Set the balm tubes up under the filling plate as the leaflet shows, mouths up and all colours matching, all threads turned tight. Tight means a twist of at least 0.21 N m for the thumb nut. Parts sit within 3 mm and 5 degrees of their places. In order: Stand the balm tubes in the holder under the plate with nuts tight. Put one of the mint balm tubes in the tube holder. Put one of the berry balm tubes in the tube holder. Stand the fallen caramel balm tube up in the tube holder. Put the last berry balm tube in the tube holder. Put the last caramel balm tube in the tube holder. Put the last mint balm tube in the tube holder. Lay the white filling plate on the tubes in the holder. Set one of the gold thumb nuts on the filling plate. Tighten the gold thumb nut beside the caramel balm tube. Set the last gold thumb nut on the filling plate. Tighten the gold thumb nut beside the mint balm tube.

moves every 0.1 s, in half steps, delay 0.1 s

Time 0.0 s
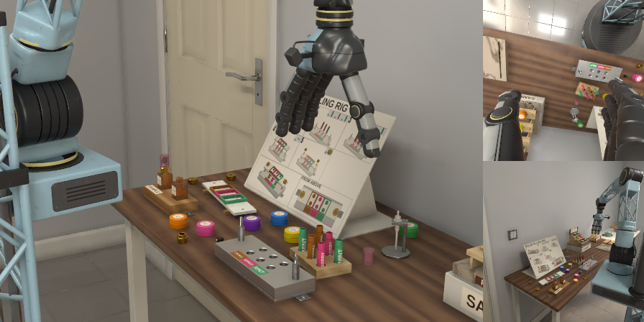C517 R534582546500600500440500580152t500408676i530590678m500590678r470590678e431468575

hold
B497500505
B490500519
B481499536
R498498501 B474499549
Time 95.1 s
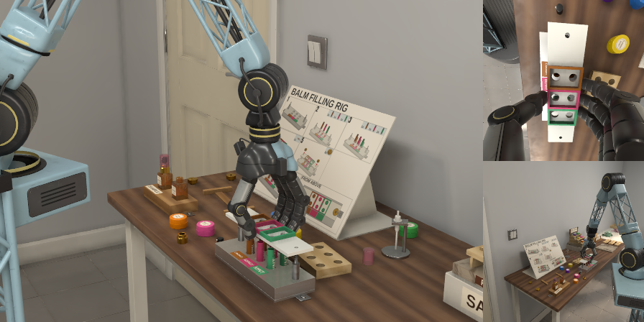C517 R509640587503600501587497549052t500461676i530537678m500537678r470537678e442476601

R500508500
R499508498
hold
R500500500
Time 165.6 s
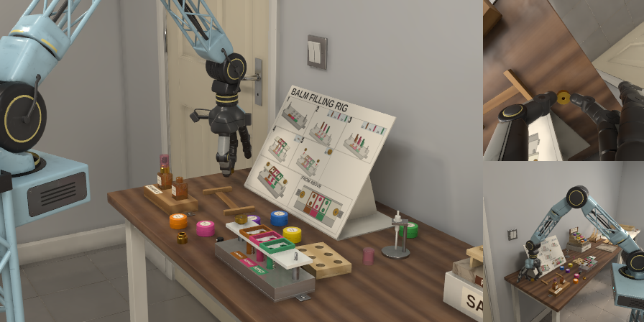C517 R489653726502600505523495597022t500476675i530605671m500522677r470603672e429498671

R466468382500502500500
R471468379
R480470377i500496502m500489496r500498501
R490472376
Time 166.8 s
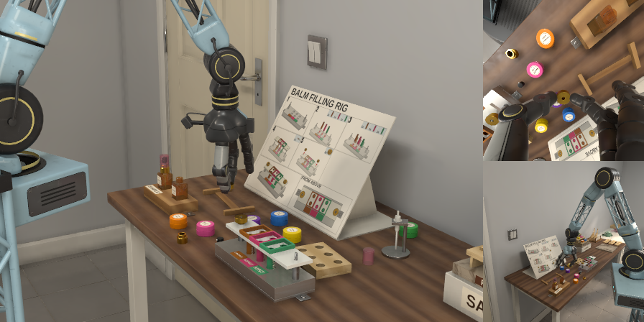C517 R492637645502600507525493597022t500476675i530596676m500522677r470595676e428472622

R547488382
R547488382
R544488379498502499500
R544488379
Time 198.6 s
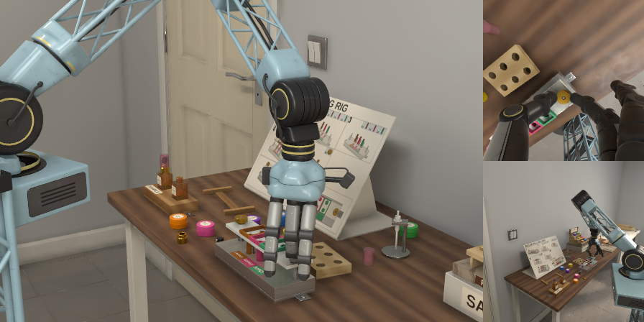C517 R522641565500600498459498409022t500476675i530594676m500522678r470595676e467510646

R500500500500588500500
R500500500501588498500
R500498500501588498500e510542530
R500500500502588501500
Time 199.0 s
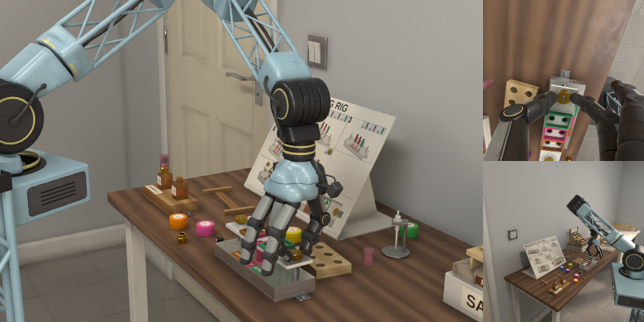C517 R522641565500600499411499454022t500476675i530594676m500522678r470595676e469518653

R499500502502580501500
R500498500500564500500t500506498m500490497
R500498500500536500500t500502499m500496499e504520514
Rt500499500m500501500
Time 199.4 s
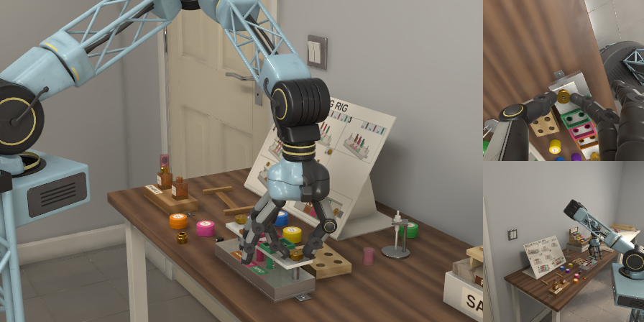C517 R522641564499600500400499503022t500476675i530594676m500522678r470595676e471523656

R500498500500498500500
R500498500500492500500t500499500
R499496502500478500500t500499500m500501500
R500492500500458500500t500497500i500504498m500503500r500504498
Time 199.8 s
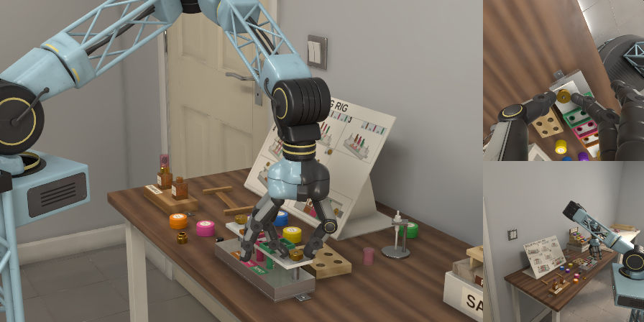C517 R522641565499600500400499505025t500475676i530594676m500524679r470595676e471524657

R498492499500436500500t500495500i500512494m500505499r500512494
R498494499500420500500t500496500i500516491r500517491e490464478
R500496500498414499500i500520488m500502500r500516490
R500498500498412499500i500514491r500515489
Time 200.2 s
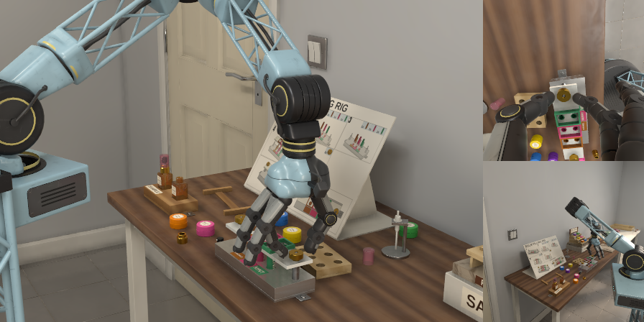C517 R522640565499600499411499454034t500471676i530607669m500528678r470608669e468516652

R498498499499410502500i500510493r500512491
R500498500499410502500i500508494e487460467
R499500502500410500500r500505496
R498500501500410500500i500504497e486462463
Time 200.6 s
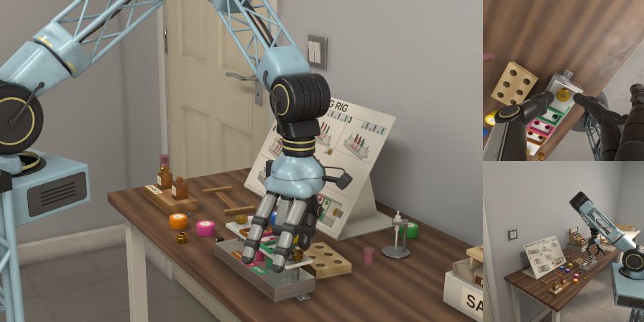C517 R522640565499600498460498408035t500470676i530622659m500529678r470622659e465506644

R499498498500410500500
R500498500498410499500r500501499
R500498500500410500500
R498498499500408500500e486468454
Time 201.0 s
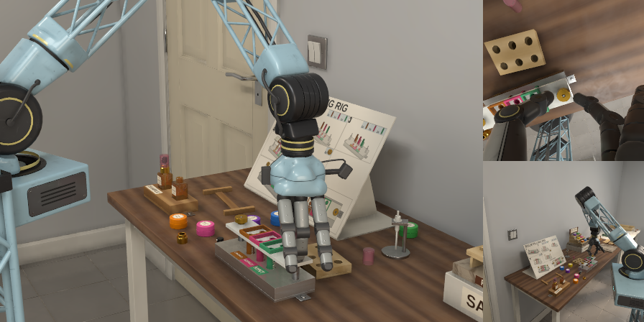C517 R522640565501600498527498404035t500470676i530625657m500528678r470624657e462498634

R500500500500408500500
R500500500500408500500
R499498498500406500500
R499498498500406500500
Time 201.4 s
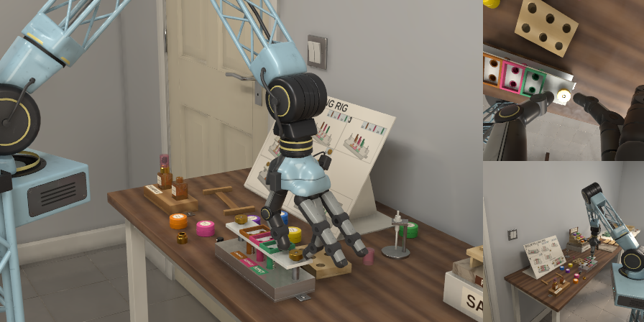C517 R522640565501600499578498437035t500470676i530625657m500528678r470624657e460493626

R500500500498404499500
R500500500498404499500e488480455
R498498499500404500500
R498498499499404502500
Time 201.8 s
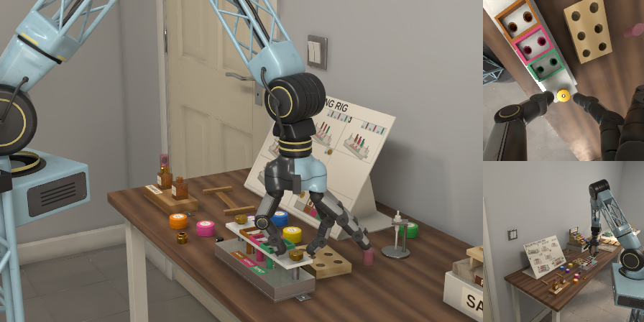C517 R522640564502600499599498514035t500470676i530625657m500528678r470624657e456486612

R501500498499402502500
R502500501500404500500e492490456
R500502500500410500500
R498504499500420500500t500501500m500498500
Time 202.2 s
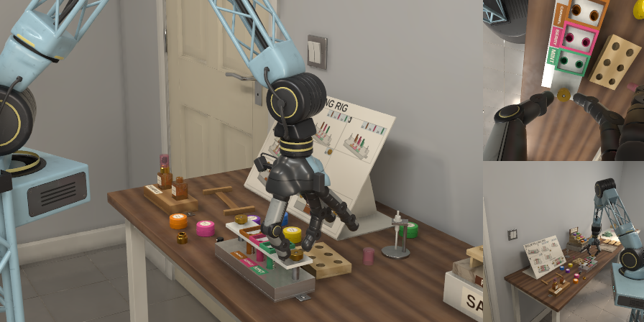C517 R522640564501600501565499576035t500470676i530625657m500528678r470624657e454484602

R501508498500442500500t500504500m500495500
R501508498500464500500m500495500
R499506502500482500500t500504500m500495500
Rt500504500m500499500
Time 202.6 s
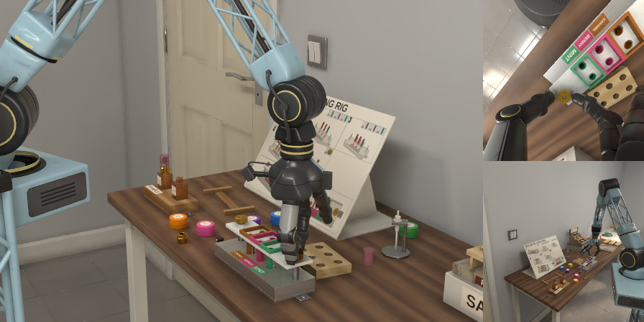C517 R522641564501600501532499595029t500473676i530625657m500525678r470624657e454484598

R500500500t500504500
Rt500504500
R500500500500502500500t500501499m500494498r500499501
R500500500500516500500t500504498i500496503m500488496r500495504
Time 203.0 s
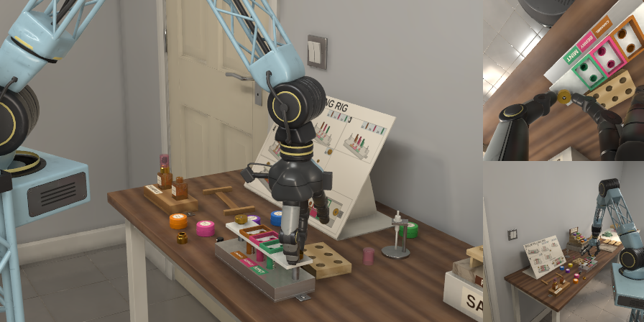C517 R522641564501600501530499595025t500476676i530625657m500524678r470624657e454484597

R500500500500534500500t500507497i500492507m500484495r500493506
R500498500500558500500i500493506r500492506
R500498500500578500500i500492506r500492506e507508540
R500498500500590500500i500492506m500487496r500492506
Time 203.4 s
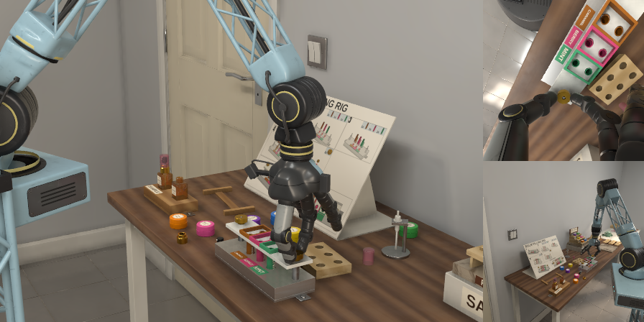C517 R522641564501600500565499576022t500477675i530616664m500522678r470615664e456485603

R500498500501596498500i500492505r500492505
R501500498501598498500i500492505r500492505e510514551
R500500500500598500500i500492505r500492505
R500500500500598500500i500492505r500492505
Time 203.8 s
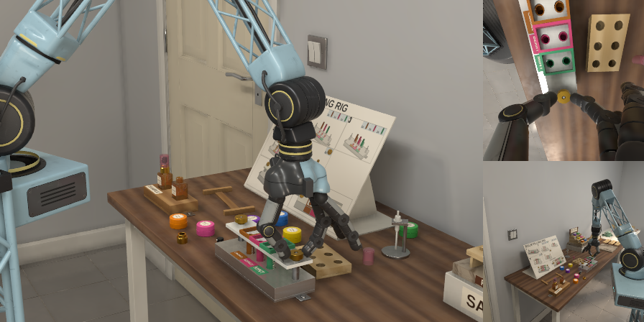C517 R522641564502600500598498522022t500476675i530607670m500522678r470607670e457487611

R500500500500598500500r500492504
R500500500500596500500r500492504e513524556
R500500500500596500500
R500500500501594498500
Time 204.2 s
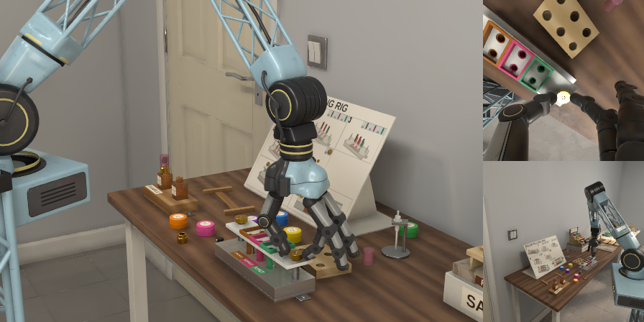C517 R522641565501600499582498443022t500476675i530600674m500522678r470597675e461493625

R500500500501594498500e514532552
R500500500500594500500
R500500500500592500500
R500500500500592500500e513538548
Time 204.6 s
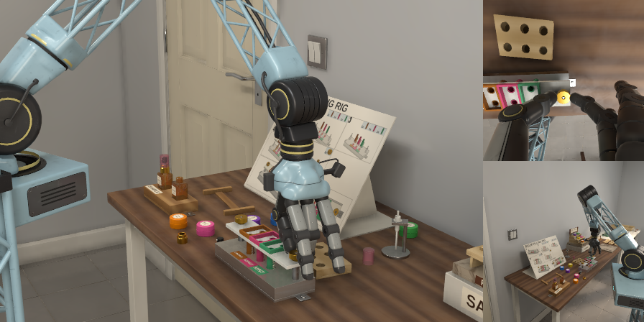C517 R522641565501600498533498406022t500476675i530600674m500522678r470595676e463499633

R500500500500590500500
R500500500500590500500e514542546
R500500500501590498500
R500500500500590500500
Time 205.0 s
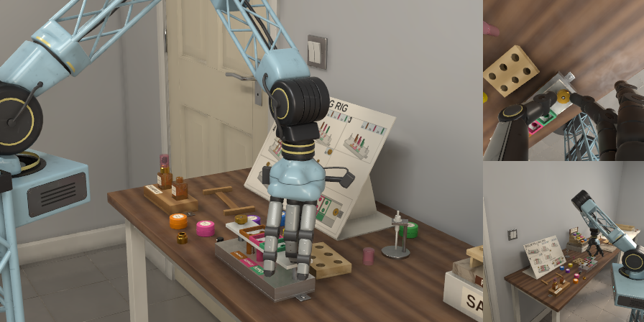C517 R522641564500600498465498406022t500476675i530600674m500522678r470595676e466507643

R500500500500588500500e514542537
R500500500500586500500
R499500502500586500500e512540531
R500500500502588499500
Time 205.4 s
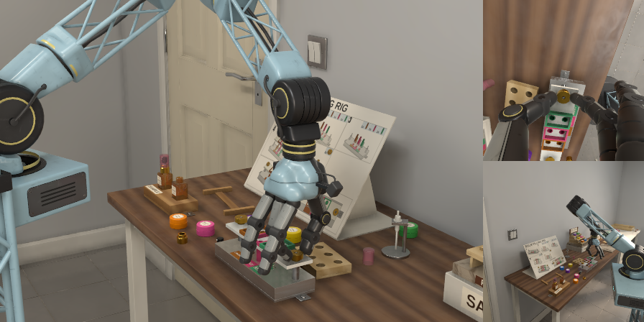C517 R522641564499600499415498447022t500476675i530600674m500522678r470595676e469516651

R500500500501586498500e511540526
R500500500500576500500
R501502502500564500500
R500502500502538501500
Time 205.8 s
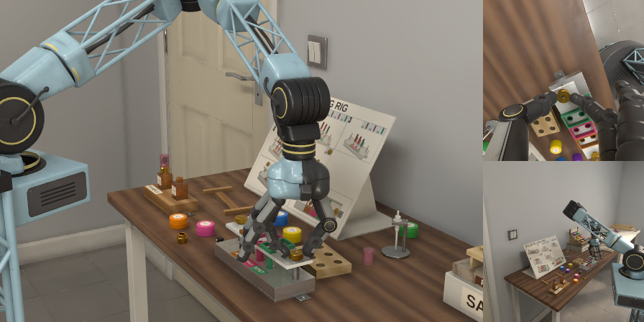C517 R522641565499600499400499505021t500477675i530600674m500522678r470595676e471524657

R500502500500514500500
R502502501500502500500
hold
Rt500505499m500490497r500499500
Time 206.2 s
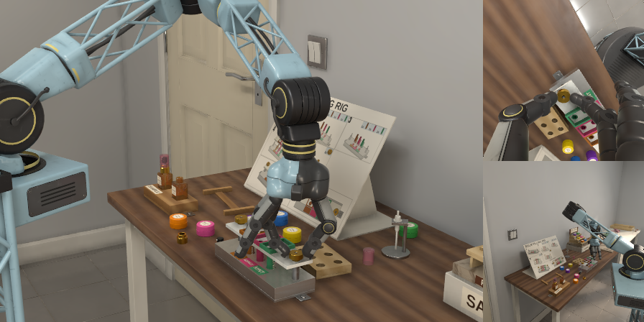C517 R522641564499600500401499516021t500477675i530600674m500522678r470595676e471525657

Rt500502500m500496499r500499500
R500500500t500499500m500499500r500501500
R500498500m500501500r500501500
R500500500500494500500t500499500
R500500500500464500500t500499500e497490495
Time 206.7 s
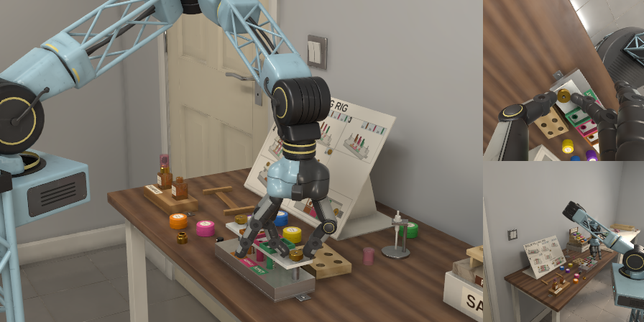C517 R522641564499600500401499516024t500476675i530600674m500524679r470596676e471525657

R500498500500432500500t500496500m500502500
R500498500500416500500t500493500i500508495m500507499r500509495
R498498499500414500500i500514491m500507499r500517491e488462476
R499500502498414499500i500514491m500504500r500517490
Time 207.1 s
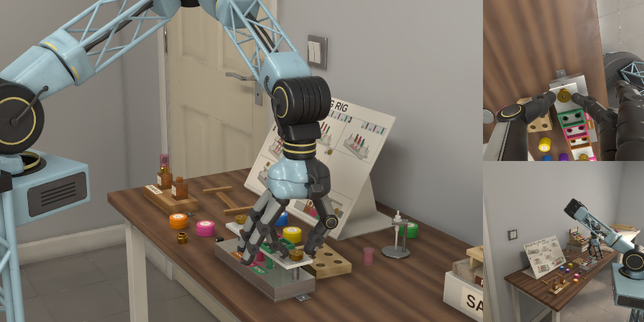C517 R522641564499600500404499474030t500473675i530602674m500526678r470597675e470520654

R499500502498412499500i500514490m500501500r500516489
R498498499499410502500i500511491r500512491
R499498498499410502500t500499501i500508493m500499500r500510492e489462468
R499498502500410500500
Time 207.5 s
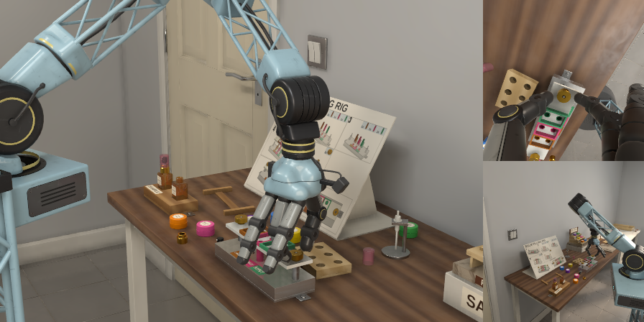C517 R522641564499600498441498420038t500469675i530620661m500530678r470619662e467511647

R499500502500412500500i500505496r500502498
R501498498500412500500e487464461
R500498500500410500500i500503497r500502498
R498500501500408500500r500503497
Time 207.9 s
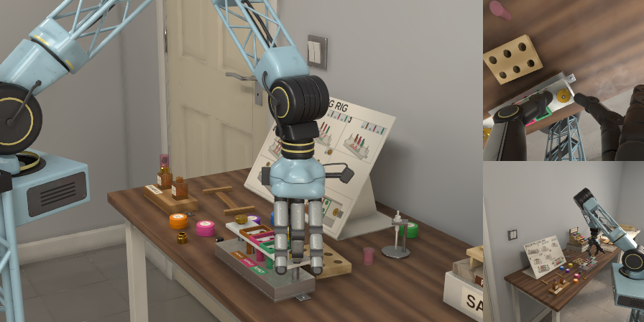C517 R522641564500600498504498400038t500468676i530624658m500530678r470622659e464503639

R499500498498408499500
R501500498498408499500e486468454
R500498500500408500500r500504496
R498498499500408500500
